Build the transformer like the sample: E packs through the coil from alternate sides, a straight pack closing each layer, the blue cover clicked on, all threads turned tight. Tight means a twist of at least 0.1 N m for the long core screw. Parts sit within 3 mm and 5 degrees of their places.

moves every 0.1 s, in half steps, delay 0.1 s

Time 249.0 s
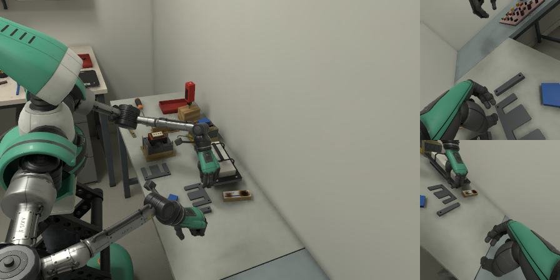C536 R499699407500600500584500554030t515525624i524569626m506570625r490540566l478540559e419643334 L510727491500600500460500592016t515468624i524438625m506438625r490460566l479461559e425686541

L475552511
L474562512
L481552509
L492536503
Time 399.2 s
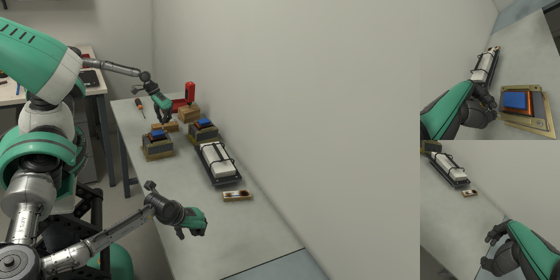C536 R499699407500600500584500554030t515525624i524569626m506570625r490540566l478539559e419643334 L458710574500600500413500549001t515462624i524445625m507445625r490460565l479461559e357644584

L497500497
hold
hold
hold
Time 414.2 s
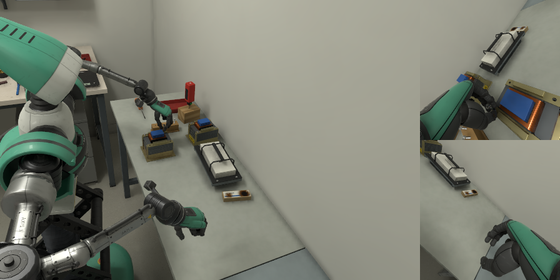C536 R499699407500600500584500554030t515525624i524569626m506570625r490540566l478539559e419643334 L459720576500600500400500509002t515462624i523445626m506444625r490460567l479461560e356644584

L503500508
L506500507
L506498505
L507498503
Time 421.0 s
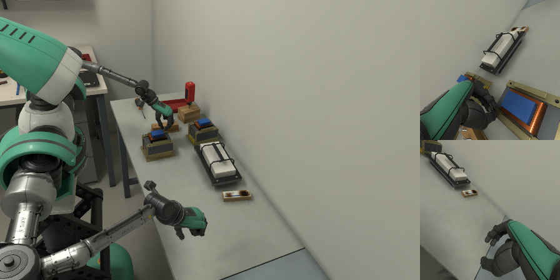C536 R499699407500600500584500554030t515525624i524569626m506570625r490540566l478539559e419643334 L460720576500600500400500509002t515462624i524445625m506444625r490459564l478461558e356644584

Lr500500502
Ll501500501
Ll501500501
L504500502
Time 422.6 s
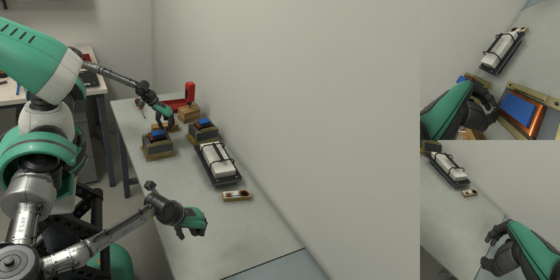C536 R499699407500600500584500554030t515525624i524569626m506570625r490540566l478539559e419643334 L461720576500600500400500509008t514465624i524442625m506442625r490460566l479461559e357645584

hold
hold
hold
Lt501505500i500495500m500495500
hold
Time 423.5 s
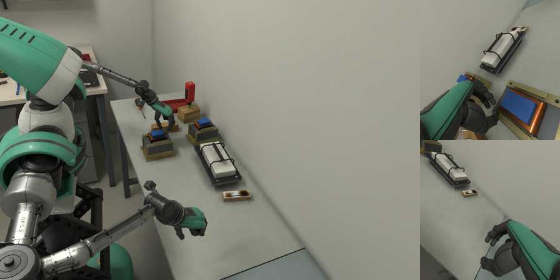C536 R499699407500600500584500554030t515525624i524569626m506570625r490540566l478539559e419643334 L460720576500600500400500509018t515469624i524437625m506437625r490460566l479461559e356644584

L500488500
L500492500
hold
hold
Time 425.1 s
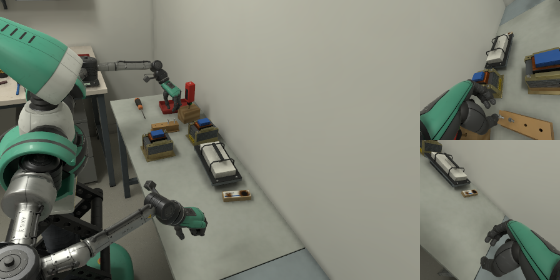C536 R499699407500600500584500554030t515525624i524569626m506570625r490540566l478539559e419643334 L466712611500600499413500549018t515470624i524437625m506437625r490460566l479461559e375654585

hold
L498500499
hold
hold
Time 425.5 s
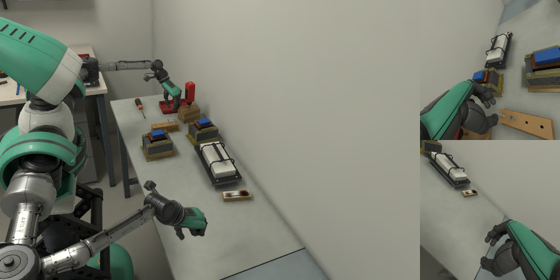C536 R499699407500600500584500554030t515525624i524569626m506570625r490540566l478539559e419643334 L466712611500600500413500549018t515470624i524437625m506437625r490460566l479461559e375654585

hold
L500502500
hold
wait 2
L495512497
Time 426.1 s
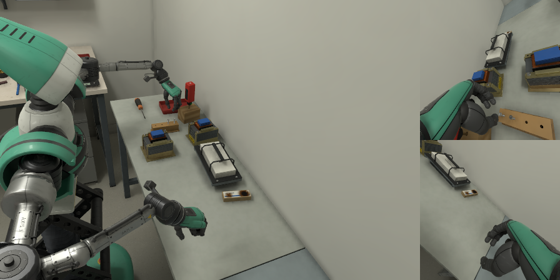C536 R499699407500600500584500554030t515525624i524569626m506570625r490540566l478539559e419643334 L466713611500600500413500549018t515470624i524437625m506437625r490460566l479461559e375654585

L488530497
L482548496
L479558497
L484556497
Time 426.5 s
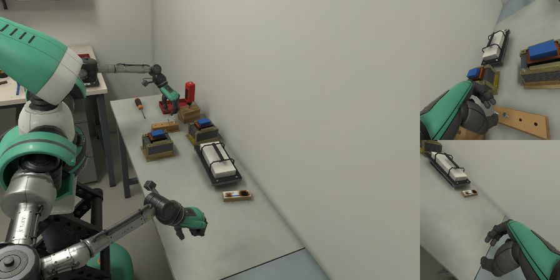C536 R499699407500600500584500554030t515525624i524569626m506570625r490540566l478539559e419643334 L462723610500600500413500549018t515470624i524437625m506437625r490460566l479461559e372656585

L490546498
L496534498
L498524499
hold
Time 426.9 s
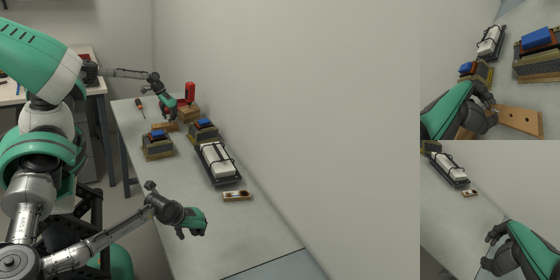C536 R499699407500600500584500554030t515525624i524569626m506570625r490540566l478539559e419643334 L461730610500600500413500549018t515470624i524437625m506437625r490460566l479461559e373658584

L500502500
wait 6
L500498500
hold
hold
hold
L500502500t500496500i500505500m500504500
hold
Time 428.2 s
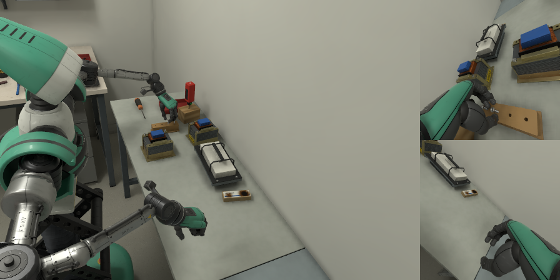C536 R499699407500600500584500554030t515525624i524569626m506570625r490540566l478539559e419643334 L461730610500600500413500549018t515469624i524437625m506437625r490460566l479461559e373658584

Li500505500m500504500
Lt499497500i500504500m500504500
Lt499497500m500504500
hold
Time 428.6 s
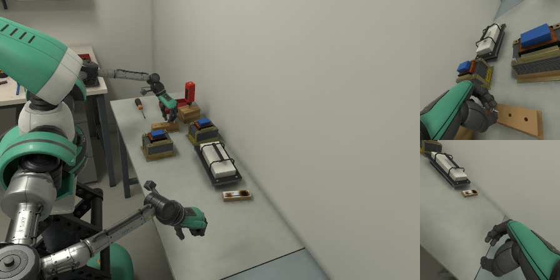C536 R499699407500600500584500554030t515525624i524569626m506570625r490540566l478539559e419643334 L461730610500600500413500549007t515465624i524443625m506442625r490460566l479461559e373658584

Lt500499500i499502500m501500500
Lr500499499l500500499
Lt501498499i499502499m500501499r500499498l500500498
hold
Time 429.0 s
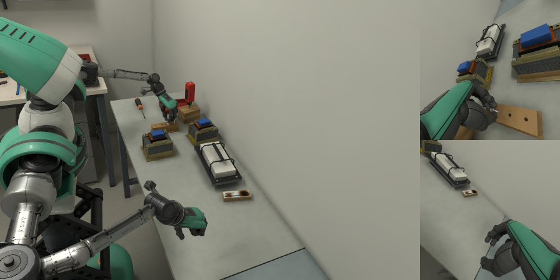C536 R499699407500600500584500554030t515525624i524569626m506570625r490540566l478539559e419643334 L461730610500600500413500549005t515464624i523445626m507443625r490459565l479461558e373658584

Lm499502500r500500498
Lt500498500i500501500l500499499
Lm500501500
L498496499
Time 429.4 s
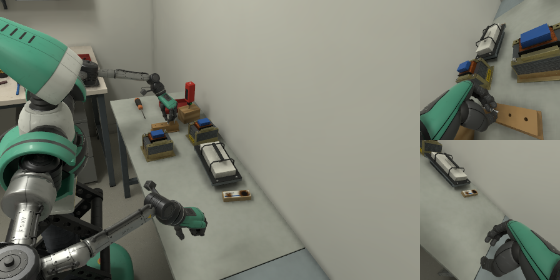C536 R499699407500600500584500554030t515525624i524569626m506570625r490540566l478539559e419643334 L461730610500600500413500549004t515464624i524445625m506444625r490459563l478460557e373658584

L498482499
L500466500
L500456500
L497456501
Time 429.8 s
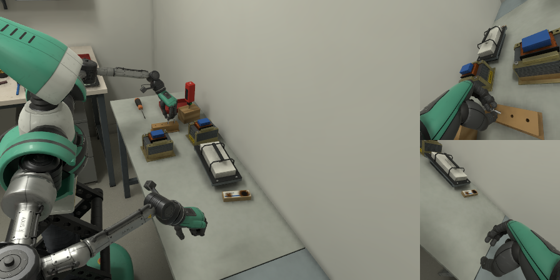C536 R499699407500600500584500554030t515525624i524569626m506570625r490540566l478539559e419643334 L461724610500600500413500549005t515464624i524445626m506444625r490459563l478460557e371656584

L498456499
L501456494500504500500
L506454468500520500500
L510452434500538500500
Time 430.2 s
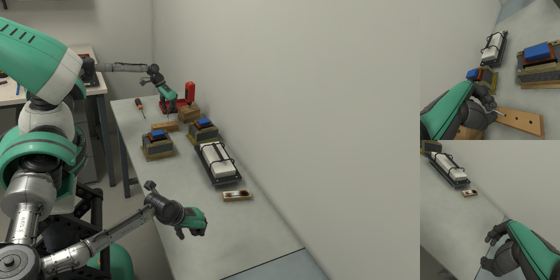C536 R499699407500600500584500554030t515525624i524569626m506570625r490540566l478539559e419643334 L461715607500600500416500554004t515464624i524445626m506444625r490459563l478460557e370653585

L514450412500550500500e513492501
L516450402499556502500e522494499
L516452397499558502500
L516456397498560499500
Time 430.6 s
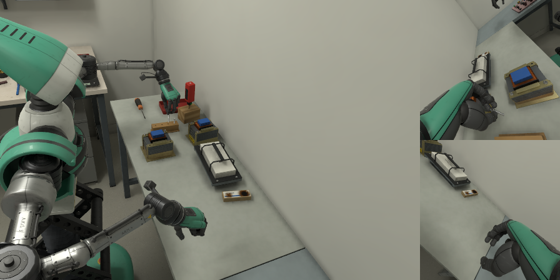C536 R499699407500600500584500554030t515525624i524569626m506570625r490540566l478539559e419643334 L464704587500600501443499582004t515464624i524445626m506444625r490459563l478460557e374652585

L516460397498560499500
L516466397499560502500
L516486397499560502500
L516510408500554500500
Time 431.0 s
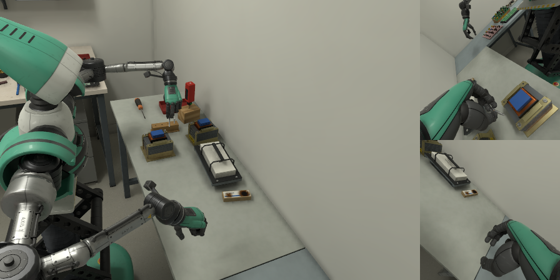C536 R499699407500600500584500554030t515525624i524569626m506570625r490540566l478539559e419643334 L468698565500600500484500599004t515464624i524445626m506444625r490459563l478460557e386656583

L511534443500532500500
L503546479497512501500
L498532499
L497512501500500500500
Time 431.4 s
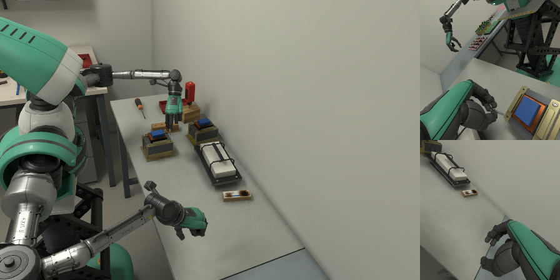C536 R499699407500600500584500554030t515525624i524569626m506570625r490540566l478539559e419643334 L469705558500600500500500600004t515464624i524445626m506444625r490459563l478460557e390659581

hold
hold
L499504502
L497510505
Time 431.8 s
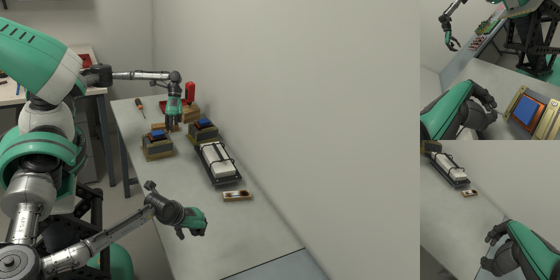C536 R499699407500600500584500554030t515525624i524569626m506570625r490540566l478539559e419643334 L469706558500600500499500600004t515464624i524445626m506444625r490459563l478460557e390659581

L497514507
L496512505
hold
L500502500
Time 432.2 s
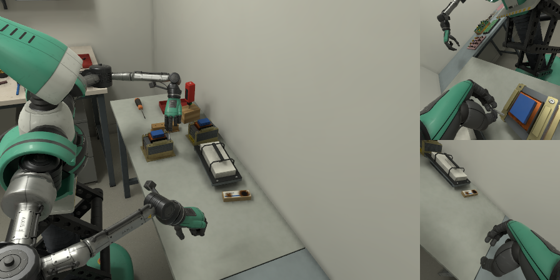C536 R499699407500600500584500554030t515525624i524569626m506570625r490540566l478539559e419643334 L468708559500600500499500600004t515464624i524445626m506444625r490459563l478460557e389660581

hold
hold
L503502497e502494501
L504504495
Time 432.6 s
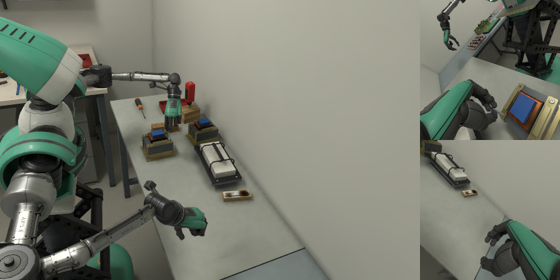C536 R499699407500600500584500554030t515525624i524569626m506570625r490540566l478539559e419643334 L468709558500600500499500600004t515464624i524445626m506444625r490459563l478460557e390660581

L504506495
L504508495
L503508497
L503506499
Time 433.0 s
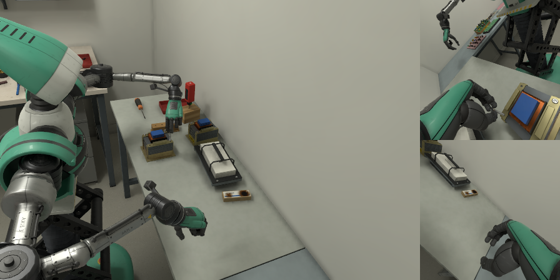C536 R499699407500600500584500554030t515525624i524569626m506570625r490540566l478539559e419643334 L470710558500600500499500600004t515464624i524445626m506444625r490459563l478460557e391660581

hold
hold
hold
L497500503
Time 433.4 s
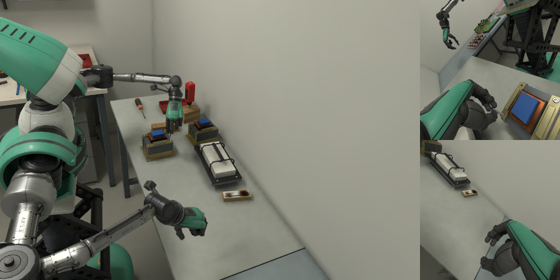C536 R499699407500600500584500554030t515525624i524569626m506570625r490540566l478539559e419643334 L470711558500600500499500600004t515464624i524445626m506444625r490459563l478460557e391660581

L495500506
L497502507
L497504505
L499508502
